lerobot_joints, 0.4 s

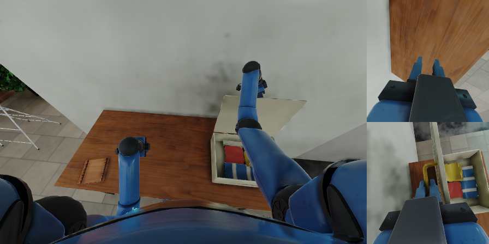R joints 15 53 63 -39 -109 67, 647 -499 430, -13 -58 -81, -99 13 6, 14. L joints -4 -10 141 -2 -107 -87, 411 198 306, 40 0 -91, -91 0 -40, 30. Torso joints 830. Base. Camera 106 -3 948, 59 -2 -80, -4 -100 0
{"right_j1.pos": 14.6, "right_j2.pos": 53.0, "right_j3.pos": 63.0, "right_j4.pos": -38.7, "right_j5.pos": -109.4, "right_j6.pos": 66.5, "right_grip.pos": 14, "left_j1.pos": -4.3, "left_j2.pos": -9.7, "left_j3.pos": 140.6, "left_j4.pos": -2.0, "left_j5.pos": -107.1, "left_j6.pos": -86.7, "left_grip.pos": 32, "t1.pos": 830.5, "forward.pos": 0.0, "left.pos": 0.0, "turn_left.pos": 0.0}

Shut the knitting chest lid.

{"right_j1.pos": 15.3, "right_j2.pos": 44.2, "right_j3.pos": 82.1, "right_j4.pos": -38.7, "right_j5.pos": -112.7, "right_j6.pos": 64.0, "right_grip.pos": 14, "left_j1.pos": -4.3, "left_j2.pos": -9.8, "left_j3.pos": 140.8, "left_j4.pos": -2.0, "left_j5.pos": -107.1, "left_j6.pos": -86.7, "left_grip.pos": 32, "t1.pos": 830.4, "forward.pos": -0.2, "left.pos": 0.1, "turn_left.pos": 0.0}
